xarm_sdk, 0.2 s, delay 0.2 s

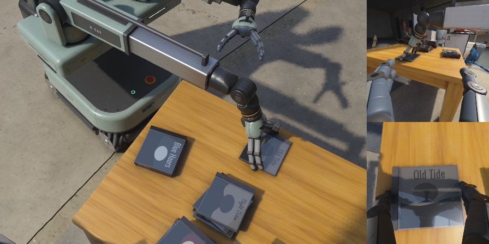R 830 -5 15, 49 9 -87, 26 -96 5, 126, tips 0 -80 143, 12 68 147, -12 76 146. L 541 188 100, 55 -83 -7, -83 -55 -1, 126, tips 0 75 145, 12 -74 147, -12 -74 147. Camera 1059 -648 1114, -37 40 -84, 70 71 3
right.set_servo_cartesian([830.2, -5.4, 15.3, 177.0, -29.7, 16.6])
right.set_gripper_position(850)
right.move_thumb(0.0, -80.4, 142.8)
right.move_index(11.5, 68.0, 147.0)
right.move_middle(-11.5, 75.8, 145.6)
left.set_servo_cartesian([540.8, 188.0, 99.5, -170.2, -86.0, -66.3])
left.set_gripper_position(850)
left.move_thumb(0.0, 75.2, 145.4)
left.move_index(11.5, -74.1, 146.5)
left.move_middle(-11.5, -74.1, 146.5)

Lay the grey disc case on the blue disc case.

right.set_servo_cartesian([823.8, -14.1, 41.7, 176.3, -29.5, 17.3])
right.set_gripper_position(784)
right.move_thumb(0.0, -55.8, 151.0)
right.move_index(11.5, 53.5, 149.6)
right.move_middle(-11.5, 52.8, 151.6)
left.set_servo_cartesian([541.2, 187.9, 99.2, -170.8, -85.9, -65.7])
